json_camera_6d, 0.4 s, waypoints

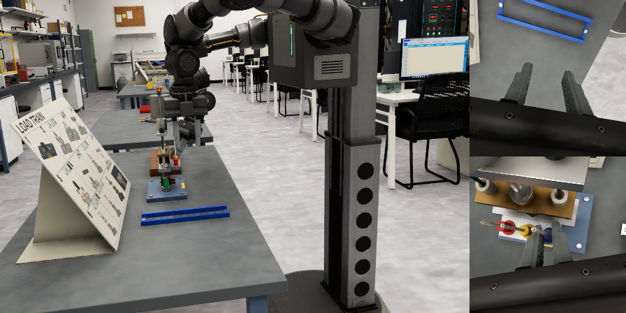R -204 -7 1494, -46 88 -6, -50 -20 84, 13. L -125 -38 1157, 4 97 26, 98 -9 19, 42. Base. Camera 1242, -5 -97 -25
{"right": {"position": [-0.204, -0.007, 1.494], "rotation": [-0.735, -0.421, -0.531, -0.496, -0.199, 0.845], "gripper": 0.013}, "left": {"position": [-0.125, -0.038, 1.157], "rotation": [-0.205, -0.242, 0.949, 0.978, -0.092, 0.187], "gripper": 0.042}, "base": [0.000, 0.000, 0.000]}

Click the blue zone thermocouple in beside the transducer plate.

{"right": {"position": [-0.204, 0.004, 1.497], "rotation": [-0.737, -0.418, -0.532, -0.497, -0.199, 0.845], "gripper": 0.000}, "left": {"position": [-0.126, -0.037, 1.157], "rotation": [-0.205, -0.242, 0.949, 0.978, -0.093, 0.187], "gripper": 0.042}, "base": [0.000, 0.000, 0.000]}
